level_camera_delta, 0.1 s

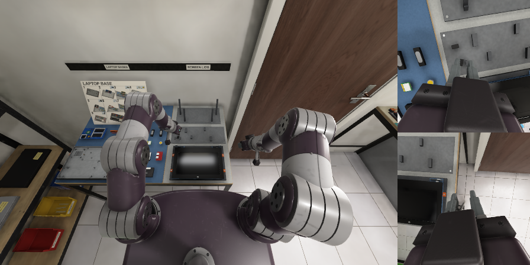R 248 711 414, -13 87 47, 97 2 24, 30. L -140 777 546, 14 92 38, 94 0 -34, 19. Base. Head 0 55. Camera 847, 0 82 57, 100 0 0

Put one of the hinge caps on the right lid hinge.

R510497505505498500500 L500500506502501500500 B500500500
